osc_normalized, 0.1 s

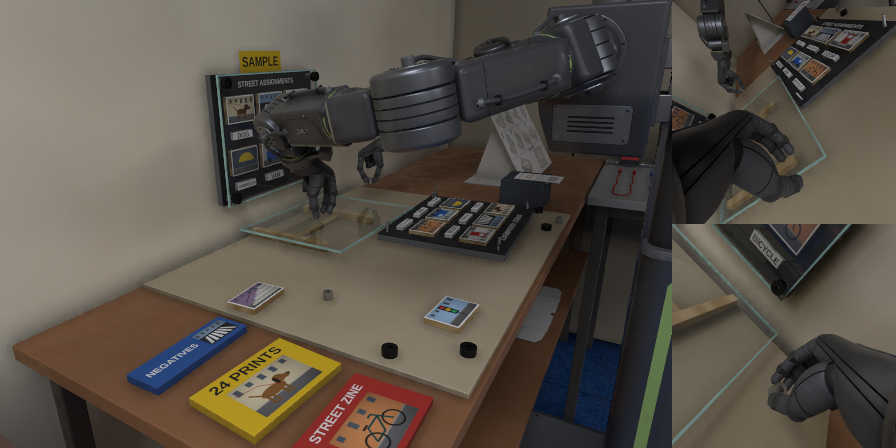R 582 -112 81, 0 -1 -100, 100 10 0, 9, tips 13 28 104, 20 48 105, 5 50 105, -8 35 48, -18 35 43. L 462 297 122, 0 0 -100, -8 100 0, 23, tips 13 -21 104, 20 -57 105, 5 -57 105, -9 -34 56, -18 -33 50. Base. Camera -37 1021 394, 51 -79 -32, -84 -54 -2

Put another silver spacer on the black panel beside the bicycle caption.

[-0.077, 0.111, 0.009, -0.001, 0.000, 0.207, 1.00, 0.000, 0.000, 0.000, 0.000, 0.000, 0.000, 0.000, 0.000, 0.000, 0.000, 0.000, 0.000, 0.000, 0.000, 0.000, 0.000, 0.000, 0.000, 0.000, 0.000, 0.000, 0.44, 0.000, 0.000, 0.000, 0.000, 0.000, 0.000, 0.000, 0.000, 0.000, 0.000, 0.000, 0.000, 0.000, 0.000, 0.000, 0.000, 0.000, 0.000]
